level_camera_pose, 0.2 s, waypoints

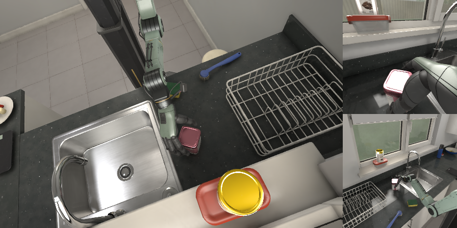R -50 727 223, 56 80 -20, -34 0 -94, 104, tips 19 -6 149, 27 117 150, 5 117 150, -16 118 145. Camera 813, -15 90 41, 99 17 0
R487682306556580480466500406104t500500500i500500500m500500500r500500500

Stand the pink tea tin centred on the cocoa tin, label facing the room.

R487682306556580480466500406099t500505501i500498500m500498500r500497500
